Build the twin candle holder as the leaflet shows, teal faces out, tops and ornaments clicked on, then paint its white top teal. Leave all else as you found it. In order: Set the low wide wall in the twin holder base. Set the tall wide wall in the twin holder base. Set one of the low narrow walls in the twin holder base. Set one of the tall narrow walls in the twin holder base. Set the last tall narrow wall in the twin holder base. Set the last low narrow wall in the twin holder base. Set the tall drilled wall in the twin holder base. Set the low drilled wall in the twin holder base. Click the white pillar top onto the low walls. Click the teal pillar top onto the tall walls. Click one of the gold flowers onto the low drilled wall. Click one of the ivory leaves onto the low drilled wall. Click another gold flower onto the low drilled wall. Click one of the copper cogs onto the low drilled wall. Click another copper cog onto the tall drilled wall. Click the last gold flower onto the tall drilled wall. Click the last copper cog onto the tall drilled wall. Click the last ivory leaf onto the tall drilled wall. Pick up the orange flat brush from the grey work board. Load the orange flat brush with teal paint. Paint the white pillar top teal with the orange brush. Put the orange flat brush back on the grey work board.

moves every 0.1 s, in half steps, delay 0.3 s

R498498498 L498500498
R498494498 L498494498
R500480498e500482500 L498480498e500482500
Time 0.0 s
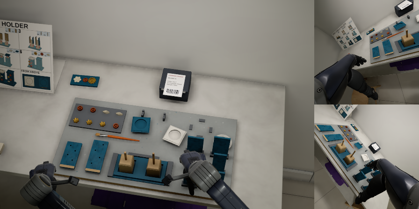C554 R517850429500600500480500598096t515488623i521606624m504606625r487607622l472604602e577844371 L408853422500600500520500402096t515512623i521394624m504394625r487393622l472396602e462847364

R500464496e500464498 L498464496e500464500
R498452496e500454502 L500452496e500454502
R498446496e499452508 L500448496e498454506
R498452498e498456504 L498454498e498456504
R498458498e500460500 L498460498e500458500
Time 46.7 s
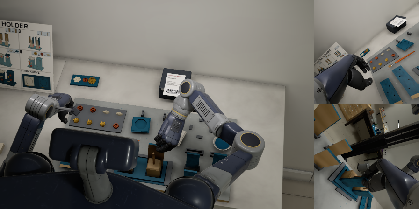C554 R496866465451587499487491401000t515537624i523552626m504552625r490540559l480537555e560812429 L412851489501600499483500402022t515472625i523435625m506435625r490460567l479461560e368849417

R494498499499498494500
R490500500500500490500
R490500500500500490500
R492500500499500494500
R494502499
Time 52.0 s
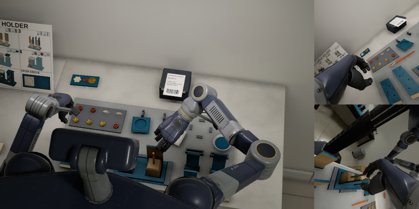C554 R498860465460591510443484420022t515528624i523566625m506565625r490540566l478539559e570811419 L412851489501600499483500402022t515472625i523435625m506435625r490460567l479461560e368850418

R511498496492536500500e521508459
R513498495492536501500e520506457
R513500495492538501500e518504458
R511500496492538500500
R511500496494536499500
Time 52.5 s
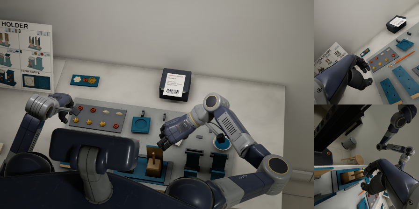C554 R502860465465592516419478446022t515528624i523566625m506565625r490540566l478539559e577813408 L412851489501600499483500402022t515472625i523435625m506435625r490460567l479461560e368850418

R511500496494536501500
R511500496492536501500e515494461
R511498496492536500500
R511498496492536500500
R511500496492538500500
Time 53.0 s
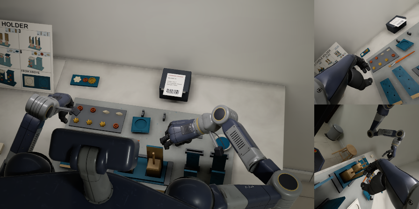C554 R506860464471593521405475479022t515528624i523566625m506565625r490540566l478539559e582814396 L412850489501600499483500402022t515472625i523435625m506435625r490460567l479461560e368849418

R511500496492538500500
R511500496492536501500e511476471
R512500498494536501500
R512500498494536499500
R511500496492536500500
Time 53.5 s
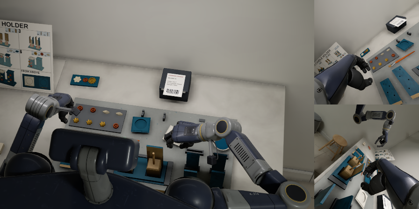C554 R509860464479595522404475516022t515528624i523566625m506565625r490540566l478539559e585811386 L412850489501600499483500402022t515472625i523435625m506435625r490460567l479461560e368850418

R511500496492538500500
R512502498492538500500e505434505
R510502498492536500500e501418518
R510502498494532499500e495412527
R508500499494528501500e490416530
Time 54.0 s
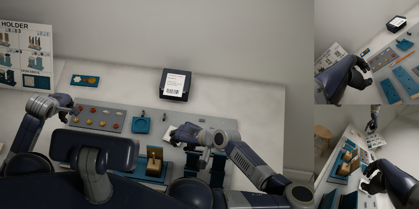C554 R513861463486597521416478550022t515528624i523566625m506565625r490540566l478539559e588800381 L412850489501600499483500402022t515472625i523435625m506435625r490460567l479461560e368850418

R506500497494526501500e490446522
R505502495494528501500e501510496
R509502496492532501500
R514500499492536500500
R514500499492536500500
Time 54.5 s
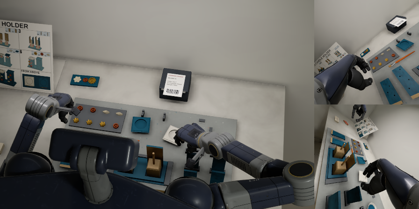C554 R516861463492598517434482573022t515528624i523566625m506565625r490540566l478539559e586780387 L412851489501600499483500401022t515472625i523435625m506435625r490460567l479461560e368850418

R512502500494538499500
R510502500494538499500
R510502500492538500500
R510504498492536500500
R510506498492536500500
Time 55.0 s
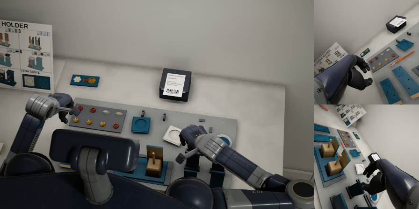C554 R519862463496599512462487591022t515528624i523566625m506565625r490540566l478539559e588798381 L412850489501600499483500402022t515472625i523435625m506435625r490460567l479461560e368850418

R510506498492536500500e491524528
R508506499492536500500e490522532
R508508499494532499500e490518530
R506506497494526499500
R504504497496518499500
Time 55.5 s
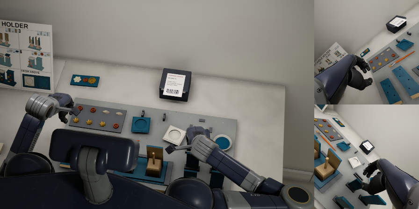C554 R523864463499600505496495600022t515528624i523566625m506565625r490540566l478539559e586808384 L412850489501600499483500402022t515472625i523435625m506435625r490460567l479461560e368850418

R502502498498510498500
R500500498
hold
hold
R500518498
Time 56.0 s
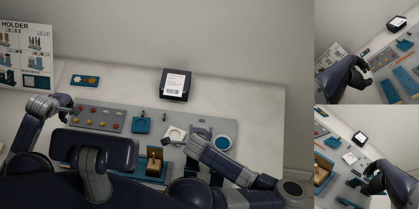C554 R524865463500600500518500598022t515528624i523566625m506565625r490540566l478539559e584812390 L412851489501600499483500402022t515472625i523435625m506435625r490460567l479461560e368849418

R498536498
R498540498
R498534498
R500520498
R499506496
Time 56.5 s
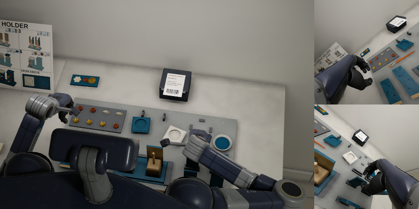C554 R524869463501600500518500598022t515528624i523566625m506565625r490540566l478539559e583815390 L412851489501600499483500402022t515472625i523435625m506435625r490460567l479461560e368849418

R500498498500500500500
R500498498
hold
hold
Rt500505500i500496500m500495500
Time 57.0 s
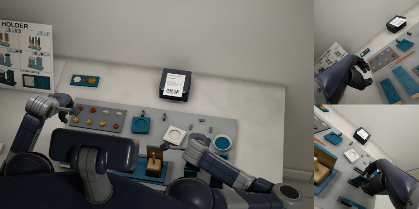C554 R524874463500600500518500598022t515528624i523566625m506565625r490540566l478539559e582817389 L412850489501600499483500402022t515472625i523435625m506435625r490460567l479461560e368849418

hold
Rt500505500i500496500m500495500
Rt500504500i500496500m500495500
Rt500504500i500496500m500495500
Rt500504500i500495500m500495500
Rt500504500i500495500m500495500
Rt500505500i500495500m500495500
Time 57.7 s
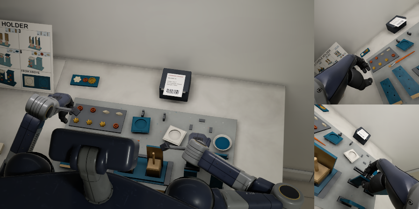C554 R524874463500600500518500598012t515534624i523561625m506559625r490540566l478539559e582817389 L412850489501600499483500402022t515472625i523435625m506435625r490460567l479461560e368849418

Rt500499500i500495500m500500499
Rt500503499i500498500m500498499
Rt501514495i499495498m499493497r500500499l501500499
Rt502525490i498492496m499489495r500500497l501500497
Rt504530486i497488494m499486492
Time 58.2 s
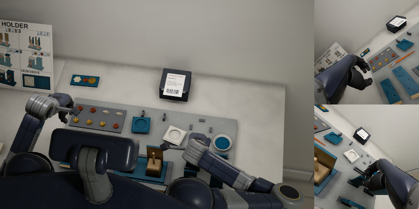C554 R524874463500600500518500598004t515536625i524555626m507554626r490540566l478539559e582817389 L412850489501600499483500402022t515472625i523435625m506435625r490460567l479461560e368849418

Rm499486492r500500497l501500497
Rt503528487i497487494r500500497l501501498
Rl501501498
Rm496486492r500500497l500500498
hold
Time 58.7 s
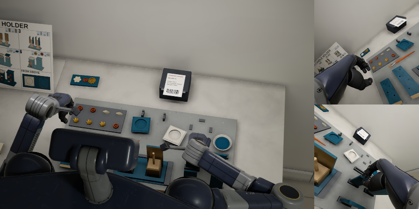C554 R524874463501600500518500598000t516538624i523554625m509553625r490540563l479539556e582817389 L412851489501600499483500402022t515472625i523435625m506435625r490460567l479461560e368849418

Ri498488495r500501497l500500498
Rl501498501
Rm503485492
hold
hold
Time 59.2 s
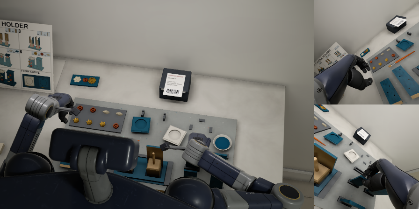C554 R524874463500600500517500598000t515538624i523554625m502553625r490540559l479540553e582817389 L412851489501600499483500402022t515472625i523435625m506435625r490460567l479461560e368849418

Ri497487494m504487492
hold
hold
hold
hold
hold
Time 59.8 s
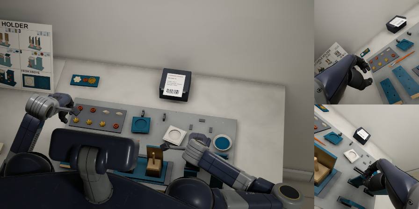C554 R524874463500600500518500598000t515538624i523554625m509553625r490541558l479538554e582817389 L412851489501600499483500402022t515472625i523435625m506435625r490460567l479461560e368849418

R500482498
R500466498e506478509
R498464498
R500470498
R500482498
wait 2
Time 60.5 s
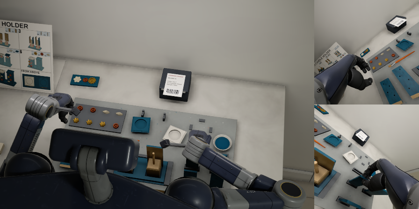C554 R524869463501600500518500598000t515538624i522554625m509553625r490541558l479538554e583814390 L412851489501600499483500402022t515472625i523435625m506435625r490460567l479461560e368850418

hold
R497492496500492500500
R493482493500482500500
R490474492500472500500
R486472488500466502500e513462481
R481472485502464502500e509460484
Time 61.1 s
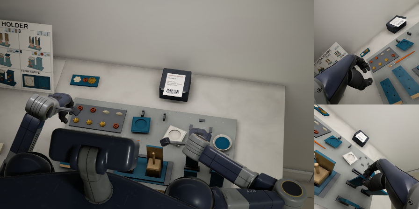C554 R523866463500600500515500599000t515538624i522554625m509553625r490541558l479538554e584812390 L412851489501600499483500402022t515472625i523435625m506435625r490460567l479461560e368850418

R477476484502464500500
R472480483500464500500
R470482481500462502500
R468484480500462502500
R466486480502464500500
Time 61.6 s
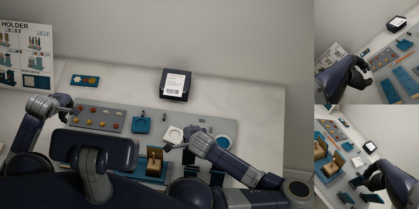C554 R519859460500600501485500599000t515538624i522554625m509553625r490541558l479538554e587803386 L412850489501600499483500402022t515472625i523435625m506435625r490460567l479461560e368850418

R464488480502464500500
R463488478500462502500e500472510
R461490479500462502500
R459492479500464500500
R457494480500464500500
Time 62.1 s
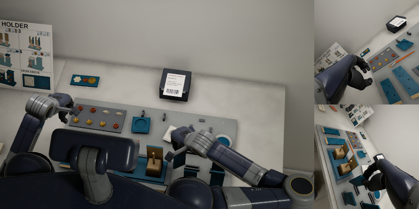C554 R510855455500600501451499587000t516538624i522554625m509553625r490541558l479538554e587797386 L412850489501600499483500402022t515472625i523435625m506435625r490460567l479461560e368850418

R455494480500462502500
R454496480500462502500
R449498479500464500500
R445502480500464500500e482502554
R442504485502462500500
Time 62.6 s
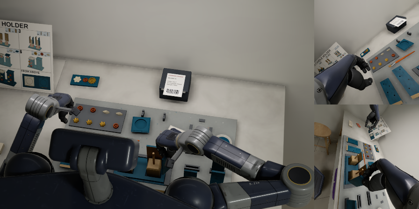C554 R499853450499600502423498564000t515538624i522554625m509553625r490541558l479538554e586793392 L412851489501600499483500402022t515472625i523435625m506435625r490460567l479461560e368849418

R435508492502462500500
R431516503500464502500
R436528528500470502500
R447538551500476500500
R469536561500486500500e457530551
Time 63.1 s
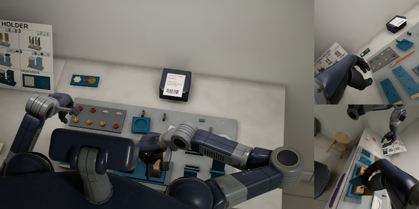C554 R483854446499600502406498533000t515538624i522554625m509553625r490541558l479538554e580795408 L412850489501600500483500402022t515472625i523435625m506435625r490460567l479461560e368849418

R491530559e475520527
R499526539
R497522517
R495522507
R493520505
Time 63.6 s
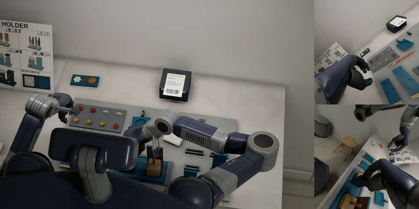C554 R472863459498600501401498515000t516538624i522554625m509553625r490541558l479538554e568804424 L411851489501600499483500402022t515472625i523435625m506435625r490460567l479461560e368850418

R494512503
hold
hold
hold
R498500498
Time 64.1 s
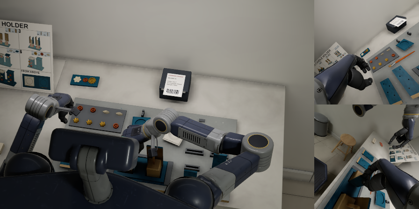C554 R470869462498600501401498515000t516538624i522554625m509553625r490541558l479538554e566807425 L411851489501600499483500402022t515472625i523435625m506435625r490460567l479461560e368850418

R494502499
R493504497
R497506496
R500508498
R502508498
R502506500
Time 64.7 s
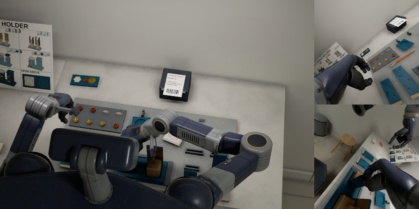C554 R469870462498600501401498516000t515538624i522554625m509553625r490541558l479538554e565808426 L411851489501600499483500402022t515472625i523435625m506435625r490460567l479461560e368850418

R504504501
hold
hold
hold
R500502500
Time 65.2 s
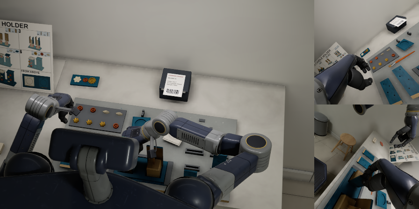C554 R470872463498600501401498515000t516538624i522554625m509553625r490541558l479538554e565809426 L411851489501600499483500402022t515472625i523435625m506435625r490460567l479461560e368850418

R499506504502500498500
R499506504
R498506502500500498500
hold
hold
hold
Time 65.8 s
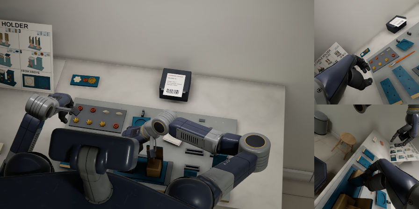C554 R470873464499600502401499516000t516538624i522553625m509553625r490541558l479538554e564809426 L412851489501600499483500402022t515472625i523435625m506435625r490460567l479461560e368850418

Rt501515495i499493498m498493497
Rt499500500i500499500m500499500
Rt500499500i500501500m500502500
Rt500498500i500503500m501503500
Rt500498500i500505500m501505500
Rt500497499i500506500m501508500r500500502l500500501
R499502496m499510501l500500502
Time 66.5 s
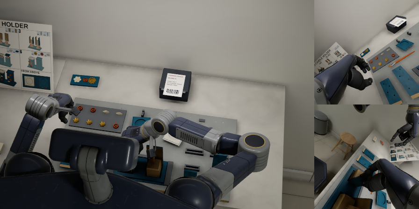C554 R469873464499600501401499516004t516535625i523554625m509553625r490541558l479538554e564810427 L412851489501600499483500402022t515472625i523435625m506435625r490460567l479461560e368850418

Rt500499500i501503501m499510502r500501504l500501504
Ri501501500m499509502r500500504
Ri501501500m498505502
Rm497502501r500500502
Rr500500502l500501501
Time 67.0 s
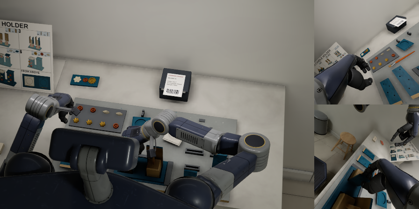C554 R470873464499600501401499516014t515532624i523560625m508562625r490541561l479538557e564810427 L412851489501600499483500402022t515472625i523435625m506435625r490460567l479461560e368850418

Ri500501501m500497500
Rm501496500
R500490498m501496499r500499501
R500476498e503482504
R502470498
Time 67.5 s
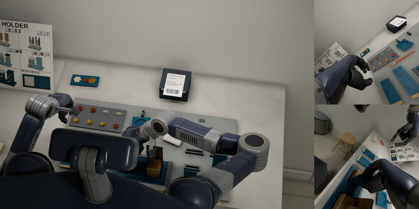C554 R469873464499600501401499515015t516532625i524561626m505564626r490541565l478539559e564810427 L411850489501600499483500402022t515472625i523435625m506435625r490460567l479461560e368850418

R502472498i500500499
R502480498
R500490498
hold
hold
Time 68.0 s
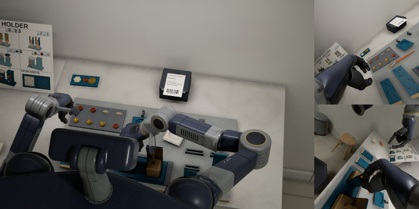C554 R469868464499600501401499515014t516532625i524561625m506561625r490540566l478539559e564806427 L411851489501600499483500402022t515472625i523435625m506435625r490460567l479461560e368850418

hold
R507486497500508500500t499496499i500504500m500504500
R516472497500518500500
R530464496500526500500
R542464494500532500500e533462469
R551468492500534500500e537460460
